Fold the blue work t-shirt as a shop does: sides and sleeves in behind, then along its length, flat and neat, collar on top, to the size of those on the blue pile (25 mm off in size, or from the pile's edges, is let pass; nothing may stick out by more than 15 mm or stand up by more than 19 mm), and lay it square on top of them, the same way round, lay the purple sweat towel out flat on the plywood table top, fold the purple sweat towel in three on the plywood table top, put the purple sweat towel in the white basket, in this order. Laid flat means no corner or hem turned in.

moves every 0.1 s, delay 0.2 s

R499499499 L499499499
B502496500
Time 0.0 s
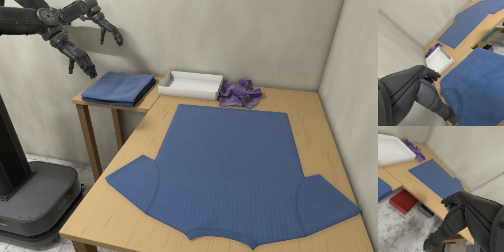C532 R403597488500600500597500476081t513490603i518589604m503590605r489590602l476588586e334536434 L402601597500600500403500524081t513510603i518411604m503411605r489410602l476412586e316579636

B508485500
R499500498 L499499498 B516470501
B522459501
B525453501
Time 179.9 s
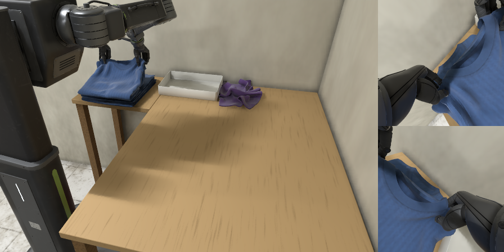C532 R439623581495597476521524595002t514537602i518552606m502551605r490546601l477545592e476546510 L393623592491597477466476409004t516465603i518447606m502451605r489454603l476455591e323542557

R502512509501500499500 L502512509501500499500
R502512509502500499500 L502512508502500499500
R502512508503500499500 L502512508503500499500
R502512507503500499500 L502512508503500499500
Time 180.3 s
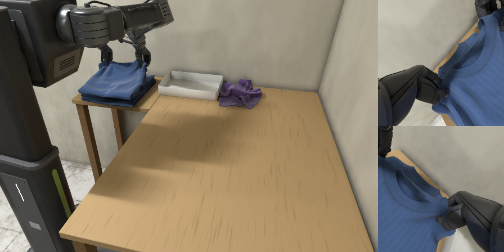C532 R440627585495597477521524595002t514537602i518552606m502551605r490546601l477545592e473549512 L394627595492597478466476409004t516465603i518447606m502451605r489454603l476455591e326546557

R502511507503500499500 L501512507503500499500
R502511506503500500500 L501511506
R501511505503500500500 L501510506503500499500
R501510505 L501510505
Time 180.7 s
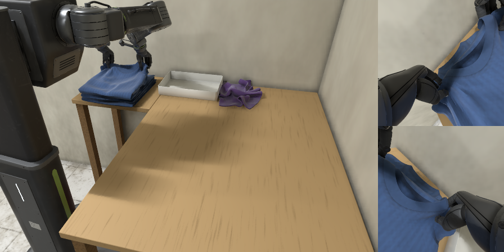C532 R440631588496598479522521595002t514537602i518552606m502551605r490546601l477545592e471553513 L395631598493598480465479409004t516465603i518447606m502451605r489454603l476455591e327549557

R501509504502500500500 L501509504e508504500
R501508504502500500500 L501508503502499499500e509505501
R501507503 L500507503
R501506502502501499500 L500506502
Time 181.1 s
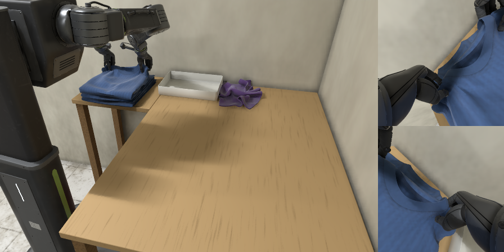C532 R441635590496598482521519596002t514537602i518552606m502551605r490546601l477545592e469556514 L395635600493598482465481408004t516465603i518447606m502451605r489454603l476455591e329551557

L500503501501500500500
hold
L500500499
hold
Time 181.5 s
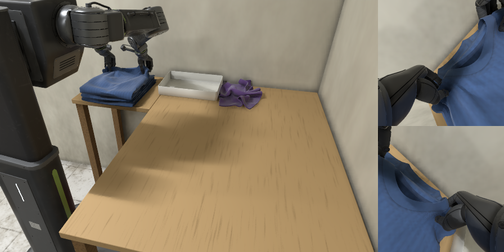C532 R441637592497599483522517596002t514537602i518552606m502551605r490546601l477545592e468557514 L395637602494598484465483408004t516465603i518447606m502451605r489454603l476455591e330552557

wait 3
R500500499502500500500 L500500499503500499500
R500501499505499499500 L500501499505500499500
R501502499508499499500e503498499 L500502500508500498500
R501502499510499498500t505533477 L501503500510500497500
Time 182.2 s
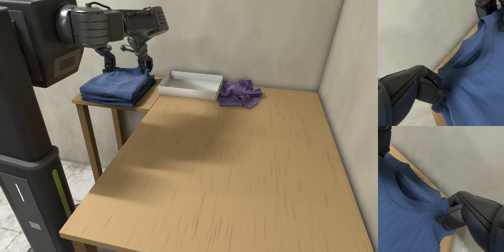C532 R441637592497599484522516596002t514537602i518552606m502551605r490546601l477545592e468557514 L395637602494599485465484408004t516465603i518447606m502451605r489454603l476455591e330552557

R501503499512500498500 L501504500512499496500
R501504499512500498500 L501505499512500495500
R500505499511500498500i499475488 L501505499511500495500
R500506499509499499500 L501506499509500496500
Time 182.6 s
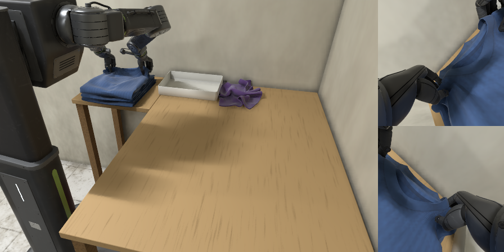C532 R442638592499600496522504598002t514537602i518552606m502551606r490546601l477545592e470557513 L396638602498600496465496406004t516465603i518447606m502451605r489453603l476455591e328554557

R499506499507499499500 L501507499507500498500
R500507500 L500507500i498528487l500501500
R500507500503500500500 L500508500503500499500
R500508500502501500500 L500509500502499499500m502513494r501504499
